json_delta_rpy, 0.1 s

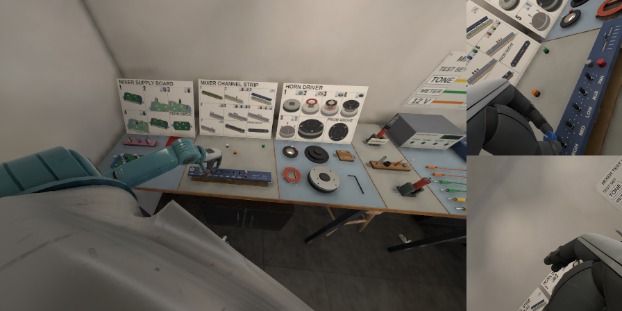R 438 -300 448, 0 100 10, 100 0 2, 96, tips 15 -12 123, 21 106 124, 4 106 125. L 380 339 77, 0 0 -100, -100 2 0, 2, tips 15 -35 124, 16 -60 125, 7 -45 63. Base. Head 35 50. Camera 97 44 640, 53 37 -77, 57 -82 0

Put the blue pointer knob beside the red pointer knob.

{"left": {"position": {"x": -0.5, "y": -0.3, "z": -0.6}, "rotation": {"roll": -0.2, "pitch": -0.2, "yaw": 0.5}, "grip": 0.00}}
